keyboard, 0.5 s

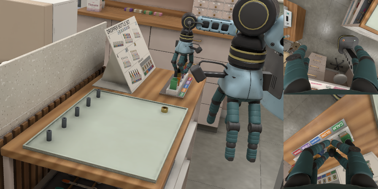R 232 488 1551, 0 100 0, -75 0 -66, 1, tips 19 -8 131, 19 9 131, -19 14 133, -19 -10 133. L 193 297 582, 0 100 0, -6 0 100, 112, tips 19 66 131, 19 -66 131, -19 -66 131, -19 66 131. Base. Camera 1459, 4 38 93, 99 -10 0

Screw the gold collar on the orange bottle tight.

R> z30 thumb 0 -7 0 index 0 9 0 middle 0 5 -1 ring 0 -11 -1
